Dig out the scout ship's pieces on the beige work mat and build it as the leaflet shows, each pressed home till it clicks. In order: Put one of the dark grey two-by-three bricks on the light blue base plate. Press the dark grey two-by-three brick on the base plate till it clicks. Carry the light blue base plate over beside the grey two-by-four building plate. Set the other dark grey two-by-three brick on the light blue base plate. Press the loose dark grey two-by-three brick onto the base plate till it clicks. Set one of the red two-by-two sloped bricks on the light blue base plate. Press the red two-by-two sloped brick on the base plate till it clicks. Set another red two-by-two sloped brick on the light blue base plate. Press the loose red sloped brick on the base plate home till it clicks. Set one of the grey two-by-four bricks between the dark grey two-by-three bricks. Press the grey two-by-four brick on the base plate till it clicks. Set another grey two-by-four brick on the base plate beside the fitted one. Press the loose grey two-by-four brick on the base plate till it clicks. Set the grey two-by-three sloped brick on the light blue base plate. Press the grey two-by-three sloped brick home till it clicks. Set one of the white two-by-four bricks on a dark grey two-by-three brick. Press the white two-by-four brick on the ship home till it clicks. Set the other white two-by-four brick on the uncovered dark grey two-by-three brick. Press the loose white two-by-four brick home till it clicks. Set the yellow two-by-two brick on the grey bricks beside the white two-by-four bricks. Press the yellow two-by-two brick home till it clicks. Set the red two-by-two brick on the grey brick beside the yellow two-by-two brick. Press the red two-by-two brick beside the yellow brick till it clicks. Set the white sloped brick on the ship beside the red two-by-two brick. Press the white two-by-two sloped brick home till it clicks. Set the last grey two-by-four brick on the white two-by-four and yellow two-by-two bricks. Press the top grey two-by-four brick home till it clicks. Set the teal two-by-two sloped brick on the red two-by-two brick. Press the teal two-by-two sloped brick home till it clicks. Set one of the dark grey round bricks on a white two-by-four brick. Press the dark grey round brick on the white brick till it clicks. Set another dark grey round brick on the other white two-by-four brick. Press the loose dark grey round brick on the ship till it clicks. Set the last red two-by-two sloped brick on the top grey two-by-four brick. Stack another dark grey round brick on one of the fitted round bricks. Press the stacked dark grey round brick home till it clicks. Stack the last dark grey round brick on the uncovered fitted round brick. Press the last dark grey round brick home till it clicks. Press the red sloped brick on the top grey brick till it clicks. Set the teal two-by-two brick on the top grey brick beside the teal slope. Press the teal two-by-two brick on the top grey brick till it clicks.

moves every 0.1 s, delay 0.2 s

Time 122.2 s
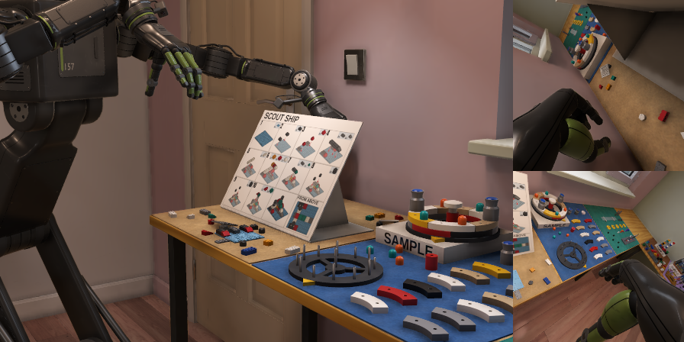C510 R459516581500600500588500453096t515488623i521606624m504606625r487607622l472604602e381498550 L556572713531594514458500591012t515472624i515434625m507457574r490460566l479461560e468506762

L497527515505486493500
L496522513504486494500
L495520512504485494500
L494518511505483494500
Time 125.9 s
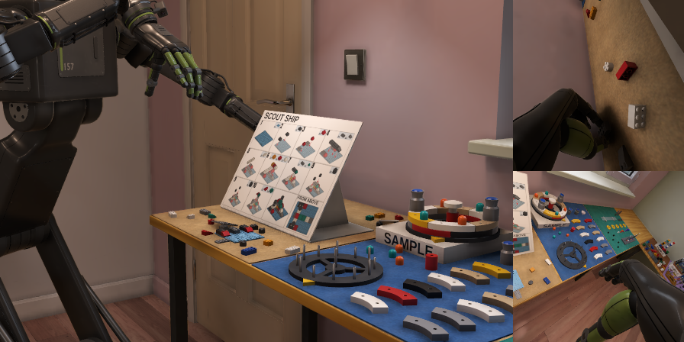C510 R459516581500600500588500453096t515488623i521606624m504606625r487607622l472604602e381499550 L551601727532582548417500556004t515467624i516440625m507457573r490460565l478461559e462523758

Lt502486496m500500497r500500497l501499497
Lm500500497r500500497
Lm500500497r500500497
Lm500500497r500500497l500500498
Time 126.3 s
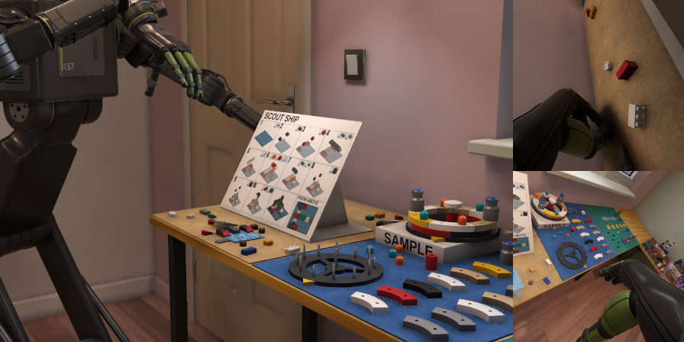C510 R459516581500600500588500453096t515488623i521606624m504606625r487607622l472604602e381498550 L552601727532582548417500556002t515466624i516440625m507457569r490460561l479460555e462523758

hold
L498496500m500500497r500499497l500500498
L498490500
L499485499500502500500t502489496i501512496m500500497l500499498
L500485497499505499500t501493498i500507498m500499498r499499499
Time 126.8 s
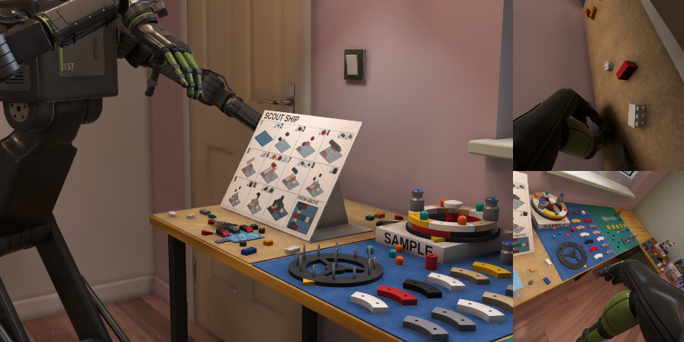C510 R459516581500600500588500453096t515488623i521606624m504606625r487607622l472604602e381499550 L551600727532582548417500556003t515466624i517440625m507456565r491460558l479460552e462523759

L500485494497510499500t501495499i500506499r499498500
L501483491496515500500m500499500l500500501
L501479491497517501500m500500501
L501477490496518501500t501494498
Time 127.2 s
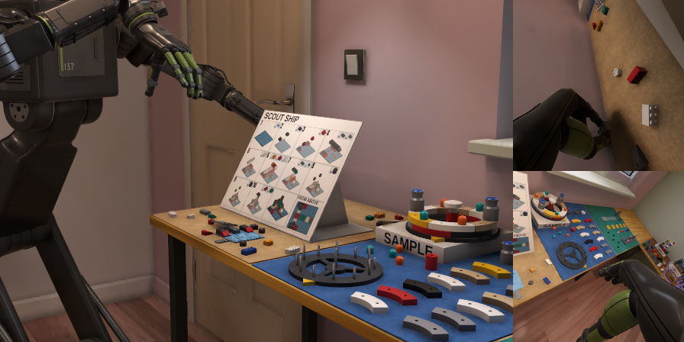C510 R459516581500600500588500453096t515488623i521606624m504606625r487607622l472604602e381498550 L552593725539583540426502567004t515466624i516440626m507456563r490458557l478459551e462518763

L500476489496518501500i501506498
L499476488496517501500t501492497i501508497e509470504
L498478489496515501500t501494498i501506498e512468500
L499482493497511501500t501492498i501507498
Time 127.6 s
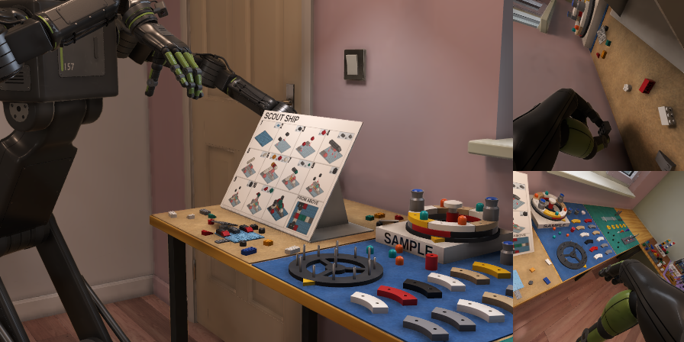C510 R459516581500600500588500453096t515488623i521606624m504606625r487607622l472604602e381498550 L553584719546585524446506584004t515466624i516440626m507456564r490458557l478459552e464507767

L498487496498508501500t501491497i501509497m500500499l500499499
L497488495499508501500t501494498i501506498
L498488494499508501500m499500500l501500500
L498483491498510501500t501494499m500500501
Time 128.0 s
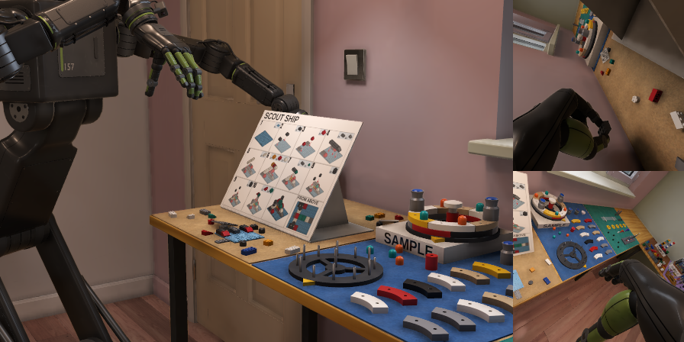C510 R459516581500600500588500453096t515488623i521606624m504606625r487607622l472604602e381499550 L554577717549586514459508591004t515466624i516440625m507456564r490458557l478458552e467498767

L497475488497514502500
L496467485497517502500
L495464483496519501500
L494463482497519502500
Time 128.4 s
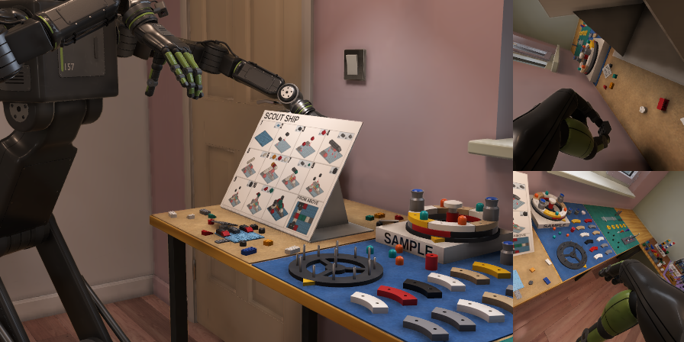C510 R459516581500600500588500453096t515488623i521606624m504606625r487607622l472604602e381499550 L554568712548588502476511597004t516467624i516440625m507456565r490457557l479459552e465500768

L493462480498518502500t501492498i501507498
L492460478498518502500t500494498i500506498
L488459476498518503500
L485459473499518503500
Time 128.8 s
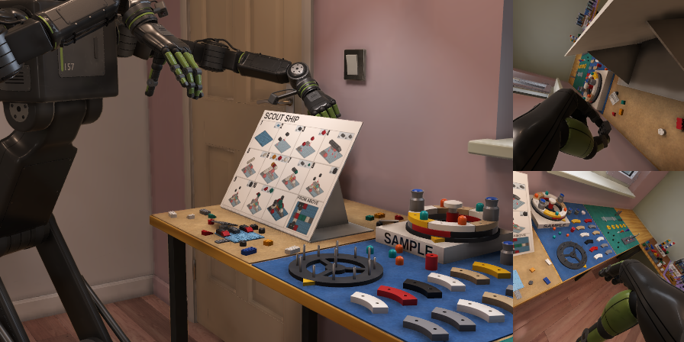C510 R459516581500600500588500453096t515488623i521606624m504606625r487607622l472604602e381499550 L552554704545589487500514599004t516466624i516440625m507456565r490457557l479459552e467499767

L482460470500517502500
L479464466500515501500e510488486
L476469463500514501500
L473476461501513501500
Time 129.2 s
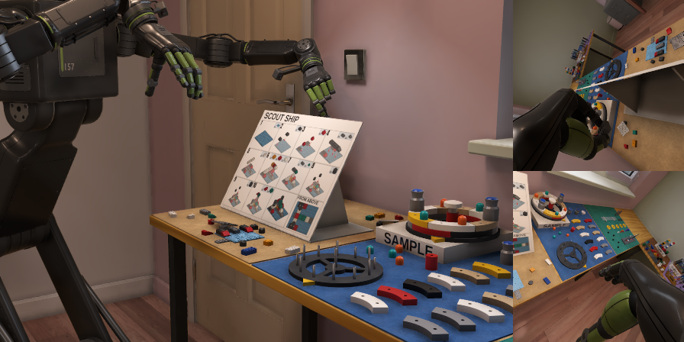C510 R459516581500600500588500453096t515488623i521606624m504606625r487607622l472604602e381498550 L544535689536590474528517595004t515466624i516440625m507456565r490457557l479459552e472494760

L471485458502512500500
L469495457501511499500
L469505457501510498500e507502484
L470514458501509498500e506503484
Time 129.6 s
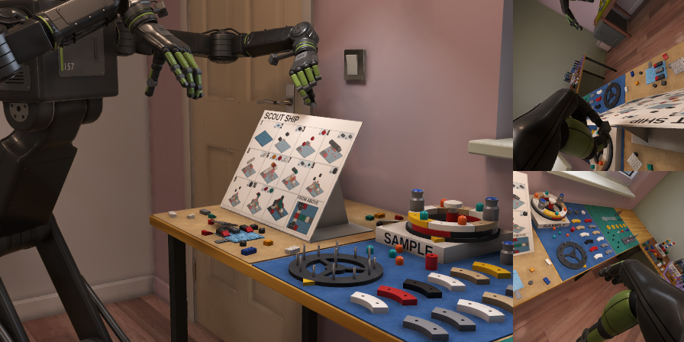C510 R459516581500600500588500453096t515488623i521606624m504606625r487607622l472604602e381498550 L533529670530590469545515588004t515466624i516440625m507456565r490457557l479459552e475493754

L471520460501508497500
L472525462501507497500
L473530464501507497500
L475533467501507497500
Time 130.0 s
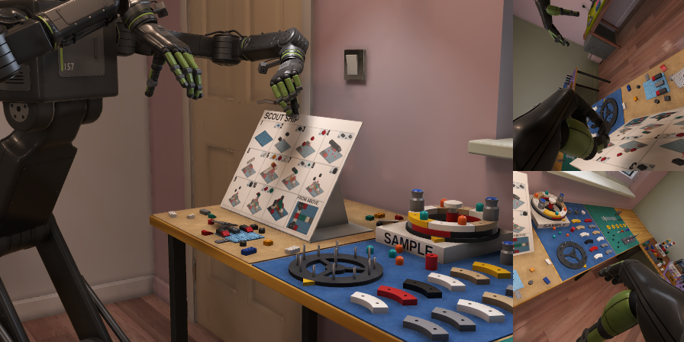C510 R459516581500600500588500453096t515488623i521606624m504606625r487607622l472604602e381499550 L522536654530590468555512583004t515466624i516440625m507456565r490457557l479459552e478494749

L476536469500506497500e504515477
L478538470500506497500e502516477
L479539472500506497500e501519475
L479540474500507496500e499521475
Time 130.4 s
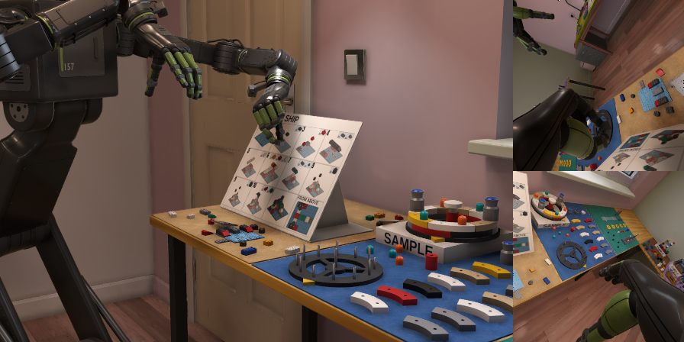C510 R459516581500600500588500453096t515488623i521606624m504606625r487607622l472604602e381498550 L511554638530589466564508576004t515466624i516440625m507456565r490457557l479459552e480502737

L479542475499507496500i501506499l500500501e497523475
L480543477499507497500r500500501
L481544479499507497500
L480545482498508496500
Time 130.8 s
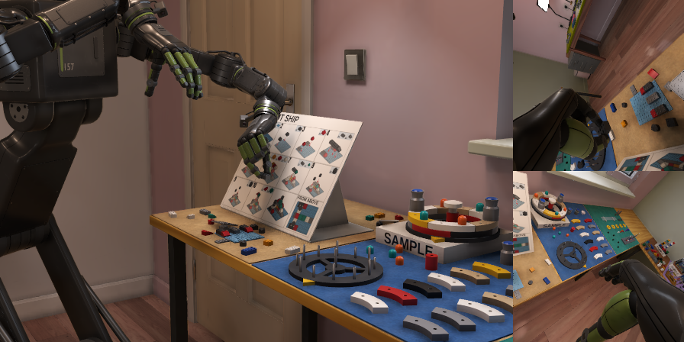C510 R459516581500600500588500453096t515488623i521606624m504606625r487607622l472604602e381499550 L502572626531587462572504569004t515466624i516439626m507456565r490457558l478459552e479512727

L479546485498509495500t501493499i501507498
L480539491497508495500t501494499r500500499e487523485
L482527500496507495500
L487514505497505496500
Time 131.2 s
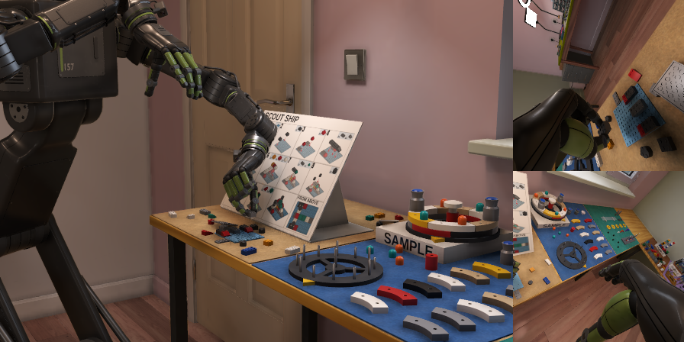C510 R459516581500600500588500453096t515488623i521606624m504606625r487607622l472604602e381498550 L494592619531584456580501560004t515466624i516440626m507456565r490458558l478459553e474524718

L494505505i501506498
hold
hold
L499499500
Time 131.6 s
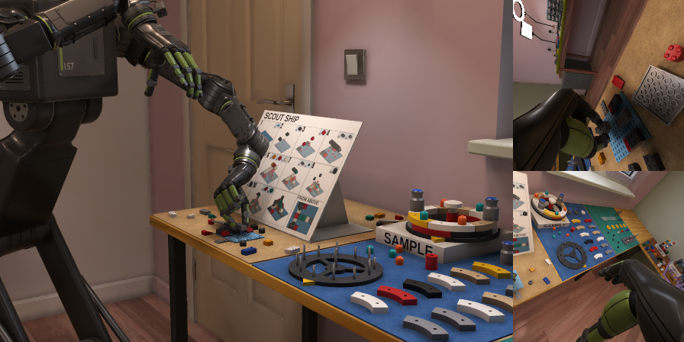C510 R459516581500600500588500453096t515488623i521606624m504606625r487607622l472604602e381498550 L491596620532582452583500556004t515466624i516440626m507456565r490458558l478459553e472527720

hold
hold
L499499502
hold
hold
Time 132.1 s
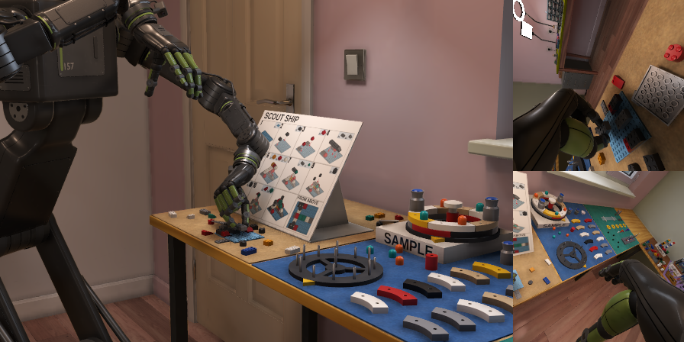C510 R459516581500600500588500453096t515488623i521606624m504606625r487607622l472604602e381498550 L491596620532582453583500556004t515466624i516440626m507456565r490458558l478459553e472527720

hold
L500501502499502500500
L501503503499503500500
L501504503
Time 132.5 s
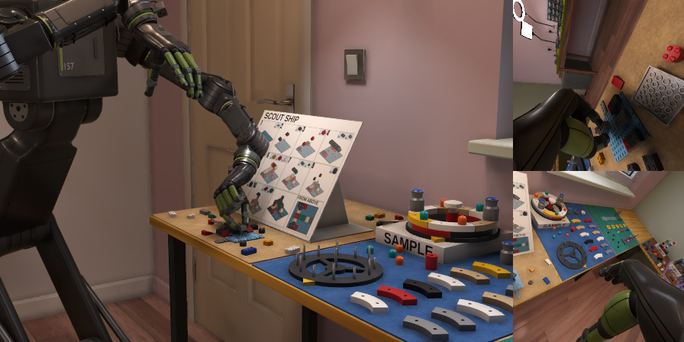C510 R459516581500600500588500453096t515488623i521606624m504606625r487607622l472604602e381498550 L491596620532582452583500556004t515466624i516440626m507456565r490458558l478459553e472527720

L500505502
L499505502
L499504502
L499502502
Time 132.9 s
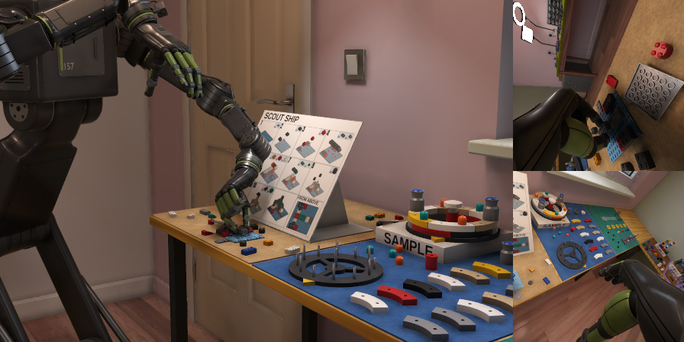C510 R459516581500600500588500453096t515488623i521606624m504606625r487607622l472604602e381498550 L491599621531582451584500554004t515466624i516440626m507456565r490458558l478459553e471529719

L499502502
hold
hold
L499500502t501492497i501508497l500500499
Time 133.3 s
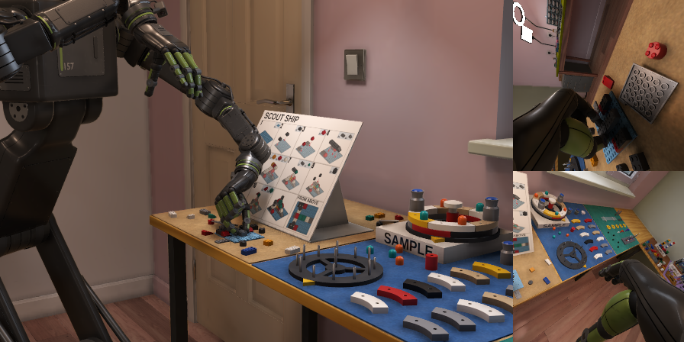C510 R459516581500600500588500453096t515488623i521606624m504606625r487607622l472604602e381498550 L491600622531581451584500554004t515466624i516440625m507456565r490458558l478459553e470529719

Lt501490497i501510497m500500499r500500499
L499500502500501500500t502489496i502511496
Lt502491497i502510497m500499498r500499499l500499499
Lt502489497i502511497r500499499
Lt502488496i502512496
Lt501490497i501510497
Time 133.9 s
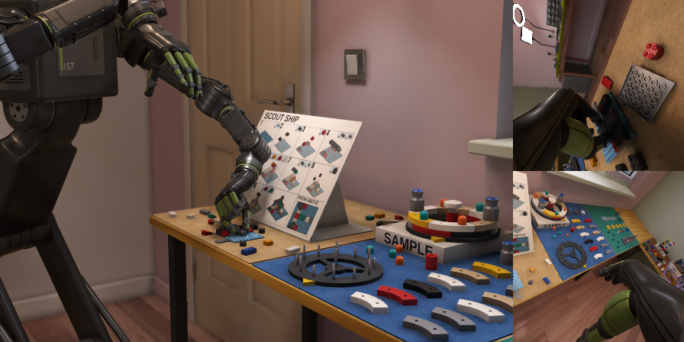C510 R459516581500600500588500453096t515488623i521606624m504606625r487607622l472604602e381498550 L491600622530582451585501553004t515466624i516440625m507455563r490457557l478458552e470530719

L500499501t500497499i500503499
Lt500501500i500499500
L500498501t500504500i500497500
Li500497500
L499497501
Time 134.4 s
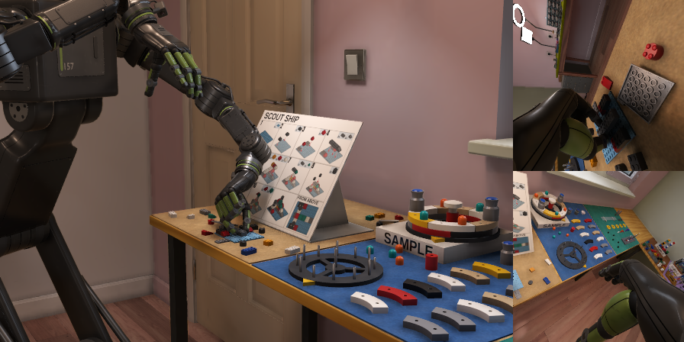C510 R459516581500600500588500453096t515488623i521606624m504606625r487607622l472604602e381498550 L491600622530582451585501553006t515467624i516438626m507455563r490457556l478458551e470530719

L499494500501500500500
L500491499506500504500t501501500m500502503r500502503l501502502
L501490499512500507500t501502501i500499500m500501504r500501504l500501503
L504492500515500509500m499501508r500502506l501502505
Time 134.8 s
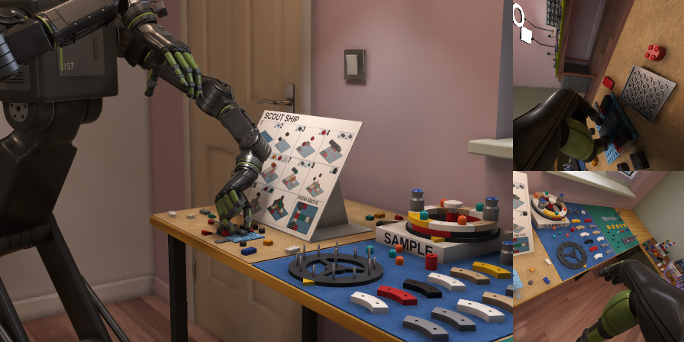C510 R459516581500600500588500453096t515488623i521606624m504606625r487607622l472604602e381498550 L491598622529584454585501553009t515470624i516436625m507455563r490457557l478458552e471528718

L507495501516500509500t500501500m499500505r500501503l500501503
L508497502516500509500r500500502l500500502
L508496502514500508500m500500502r500500502l500500502
L504497502508500505500m500500502
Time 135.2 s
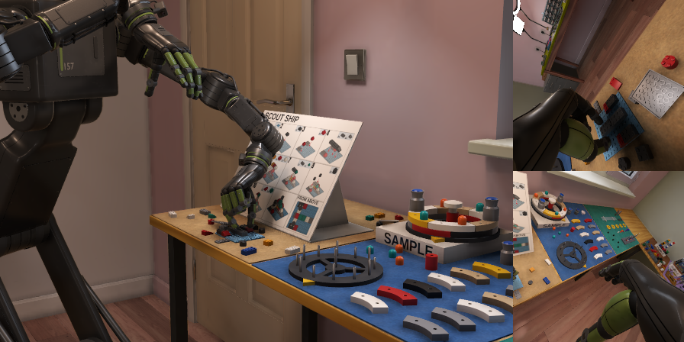C510 R459516581500600500588500453096t515488623i521606624m504606625r487607622l472604602e381498550 L493597623516595474585500553011t515471624i516435626m506456570r490459562l478460556e473522705

Lm500500502r500500502
Lm500500502r500500502l501500501
Lm500500502l501500501
Lm500500502
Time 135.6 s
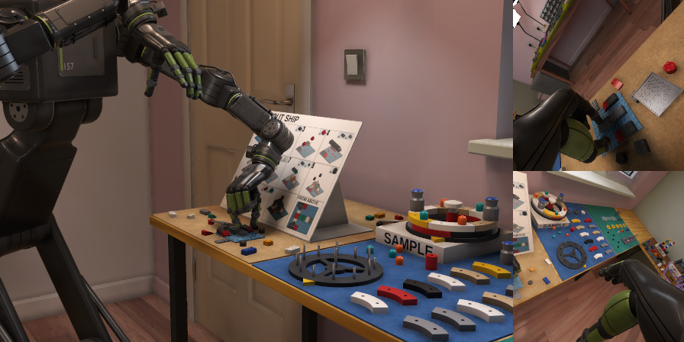C510 R459516581500600500588500453096t515488623i521606624m504606625r487607622l472604602e381498550 L494596624511598481585500553011t515471624i516435626m506457572r490459564l478460558e473521700

Lm500500502r500501501l500500501
Ll500501501
L500498501
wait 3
L499501503
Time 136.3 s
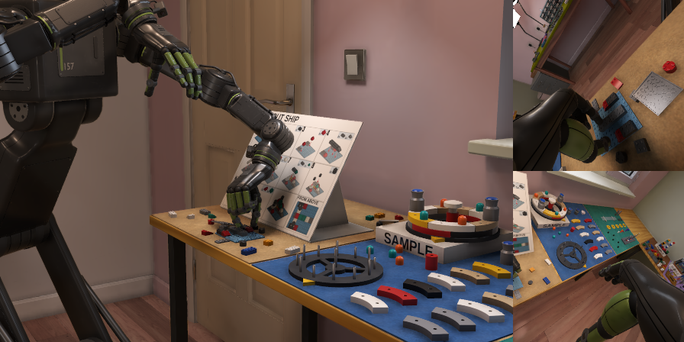C510 R459516581500600500588500453096t515488623i521606624m504606625r487607622l472604602e381498550 L495596624512598481585500553011t515471624i516435626m506457574r490460566l478461559e473521700

L499503504
L501509503
L502515503
L503519503i499500500
L505521504502499499500
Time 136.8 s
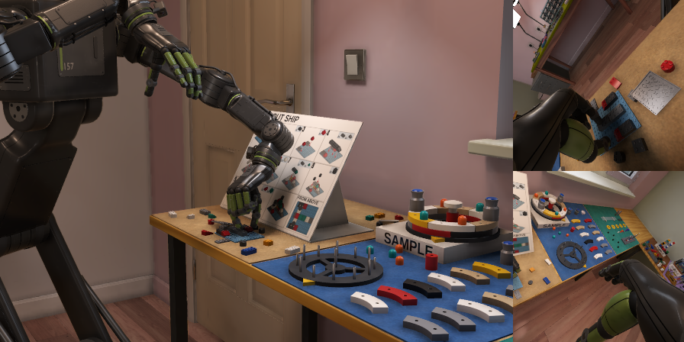C510 R459516581500600500588499453096t515488623i521606624m504606625r487607622l472604602e381498550 L494597624511597480585501553010t515471624i516436625m506457574r490460566l478461559e472522698

L507521506i499497501
L508518508i499496502
L504510506i499496503
L499501504e507496512
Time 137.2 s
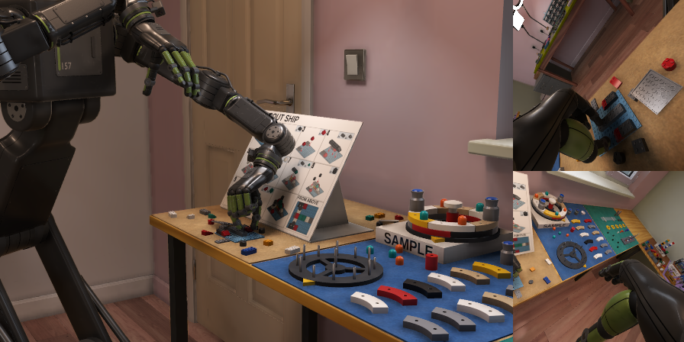C510 R458516581501600500588499453096t515488623i521606624m504606625r487607622l472604602e381498550 L495598624509597479585503553010t515471624i515437624m506457574r490460566l478461559e470522695

L496496502
L495493502
L496492501
Li500501499
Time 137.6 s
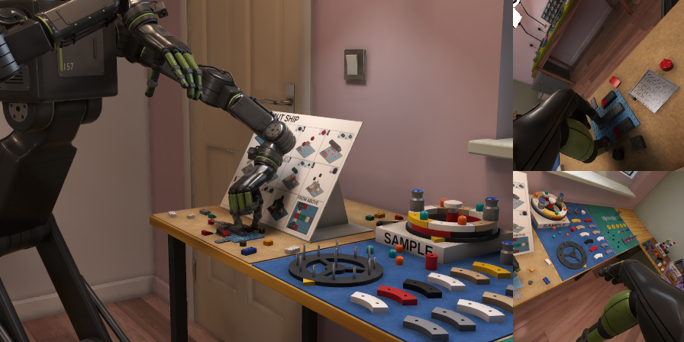C510 R460517581500600500588500453096t515488623i521606624m504606625r487607622l472604602e381499550 L495597624511598481584501554011t515471624i515433626m506457574r490460566l478461559e473520700

hold
hold
L499500502499497500500t500505501i500496500
L497499502498492500500i500496500
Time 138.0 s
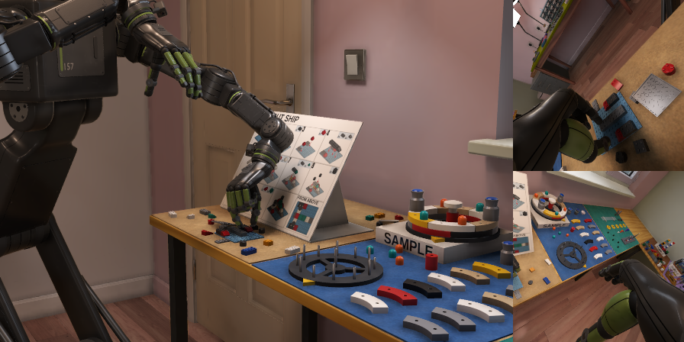C510 R459516581500600500588499453096t515488623i521606624m504606625r487607622l472604602e381498550 L494595624512598482584500554011t515471624i515434626m506457575r490460566l478461559e474520701

L496497502496487500500t500504500
L495495503495484501500
L494495504495483501500
L495494504495482500500e504498527
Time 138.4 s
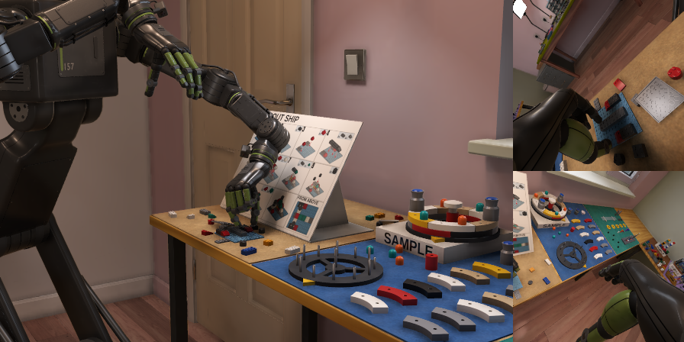C510 R459516581500600500588500453096t515488623i521606624m504606625r487607622l472604602e381498550 L494595624514597480576503565017t515476625i515431626m506457575r490460566l478461559e475521711

L497491504495482500500
L498489505495482500500
L498488505495482499500
L499487506496483499500
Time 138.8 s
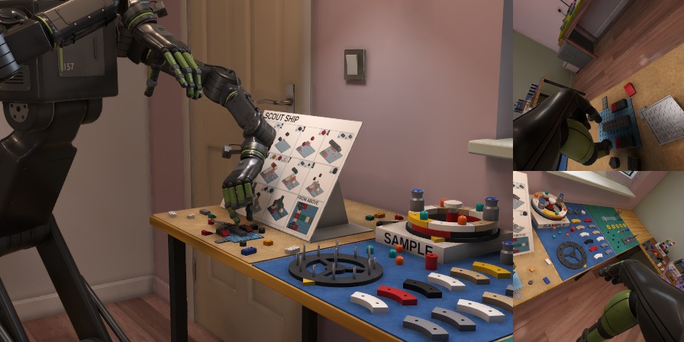C510 R459516581500600500588500453096t515488623i521606624m504606625r487607622l472604602e381499550 L492592626520595477556508583017t515476624i515431626m506457575r490460566l478461559e476519723

L500486507496484499500
L500486507496484499500
L499484507496484500500
L501481508496483500500
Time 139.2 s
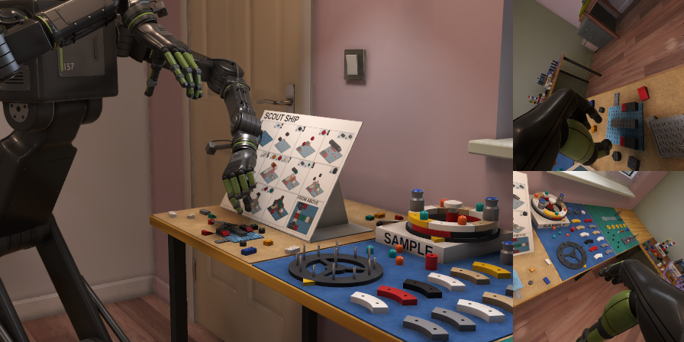C510 R459516581500600500588500453096t515488623i521606624m504606625r487607622l472604602e381498550 L493587629527593477534513593017t515476624i515431626m506457575r490460566l478461559e478512730

L504479510497482499500
L506477512497481498500
L507476512497481498500
L508475513497481498500
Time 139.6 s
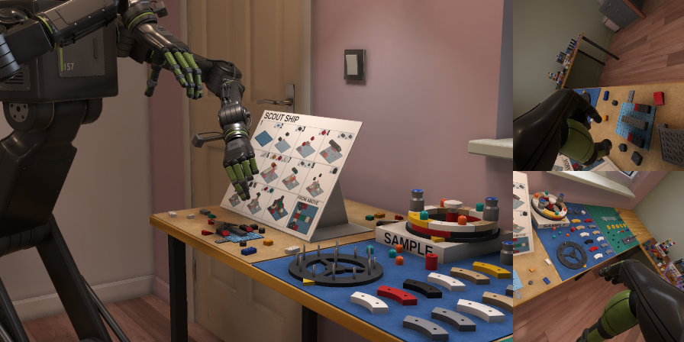C510 R459516581500600500588500453096t515488623i521606624m504606625r487607622l472604602e381499550 L494579632533592480510518598017t515476624i515431626m506457575r490460566l478461559e474519739

L509473514497481498500
L509472516497482499500
L510471517497482499500
L511470518498482499500
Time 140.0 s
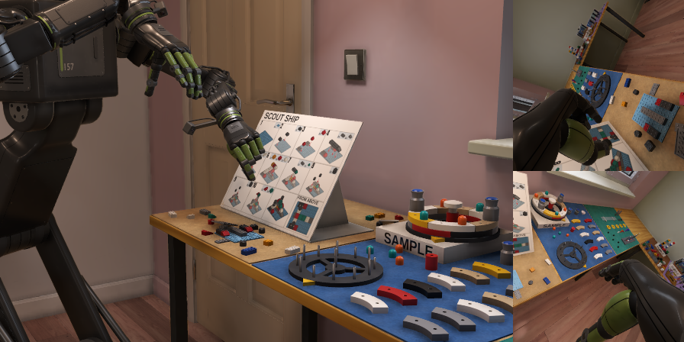C510 R459516581500600500588500453096t515488623i521606624m504606625r487607622l472604602e381499550 L498568638540591486483522596017t515476624i515431626m506457575r490460566l478461559e470522745

L511470519498482500500
L512469520498482500500
L514469522498482501500
L515470524498482501500
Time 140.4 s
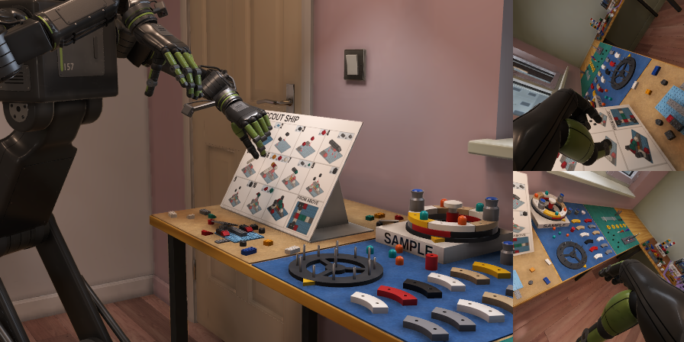C510 R459516581500600500588500453096t515488623i521606624m504606625r487607622l472604602e381499550 L503555647543590494458526587017t515476624i515431626m506457575r490460566l478461559e470521748

L515471525498482502500
L516471526497482503500
L517473528497482503500
L517475530497482503500
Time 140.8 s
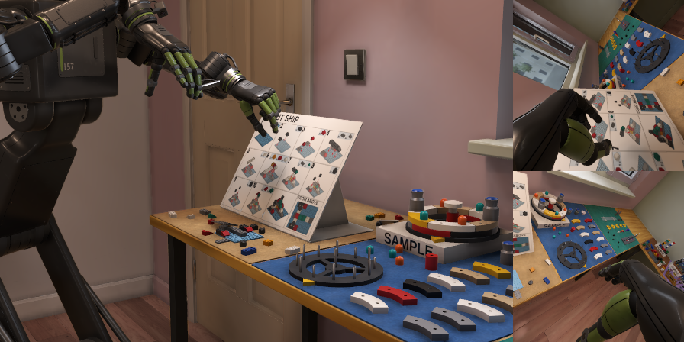C510 R459516581500600500588500453096t515488623i521606624m504606625r487607622l472604602e381499550 L510542657541591503435527571017t515476624i515431626m506457575r490460566l478461559e471517750

L517477531497483504500e502486509
L518480532496483505500e501485511
L518484533495483505500
L517488534494484506500
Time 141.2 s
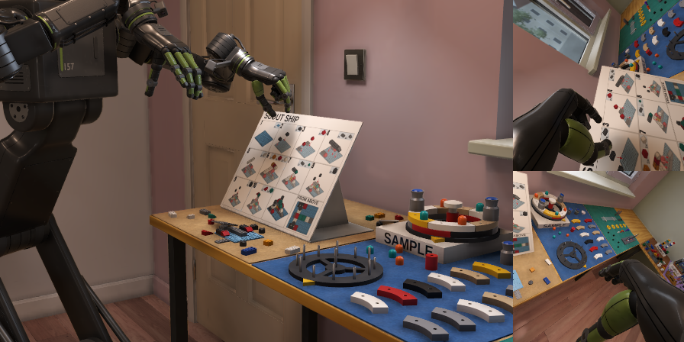C510 R459516581500600500588500453096t515488623i521606624m504606625r487607622l472604602e381499550 L517532671534594508417526550017t515476624i515431626m506457575r490460566l478461559e471511754

L517493536494484506500
L517497536494485506500
L516502537493485507500
L515507537491486507500
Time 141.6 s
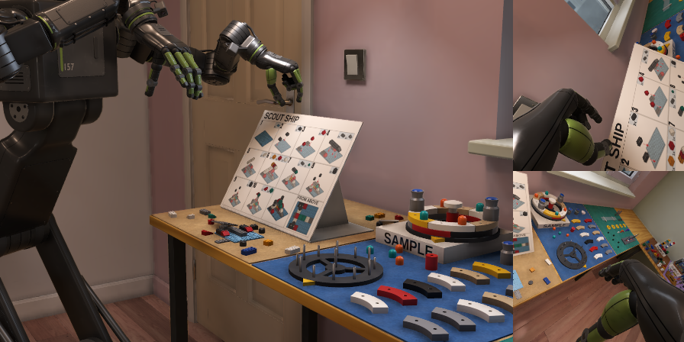C510 R459516581500600500588500453096t515488623i521606624m504606625r487607622l472604602e381499550 L525528686524597506406521526017t515476624i515431626m506457575r490460566l478461559e468507762

L513514537491486507500
L512520538490486507500
L511528537490487506500
L510534536490488506500
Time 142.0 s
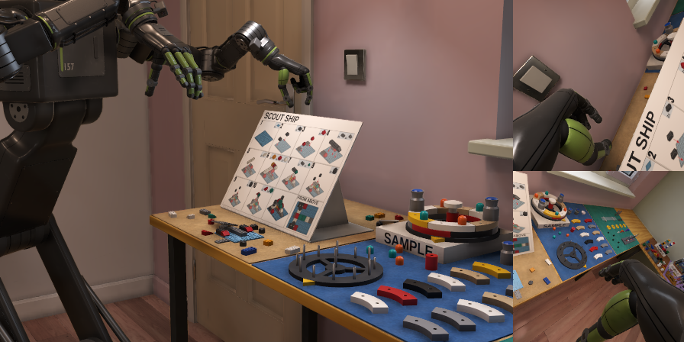C510 R459516581500600500588500453096t515488623i521606624m504606625r487607622l472604602e381499550 L531533702512599497401512502017t515476624i515431626m506457575r490460566l478461559e461505771

L508539534490488505500
L507542531490489504500
L504546527491490503500e489498510
L503548524492490502500e494500505
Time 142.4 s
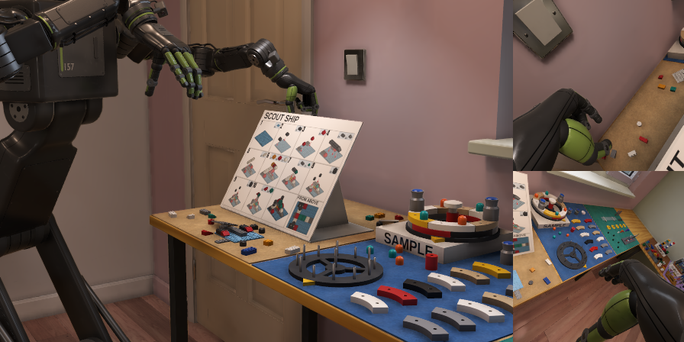C510 R459516581500600500588500453096t515488623i521606624m504606625r487607622l472604602e381499550 L535549717506598483402503482017t515476624i515431626m506457575r490460566l478461559e454503779

L502549520494491501500e495510501
L500550517495491501500e497517497
L499551513497490500500
L500551509500489498500
